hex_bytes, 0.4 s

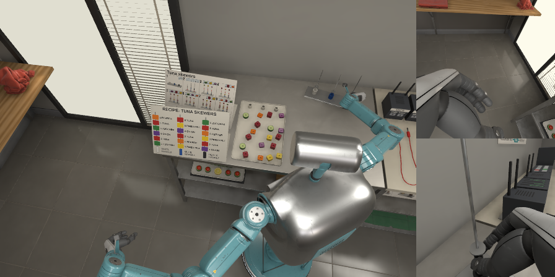R 763 1341 1094, 0 72 69, 100 0 0, 3, tips 16 33 124, 16 56 125, 7 45 63. L -367 1093 257, 41 67 62, 90 -42 -14, 36, tips 15 -21 125, 21 -72 126, 4 -72 125. Base. Camera 1433, -5 85 52, 100 6 0

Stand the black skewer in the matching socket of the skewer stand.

7E17FC8238288057FEFFF8008008007F2809802800800800800800800800800800A00800800800800800800800800800800800800
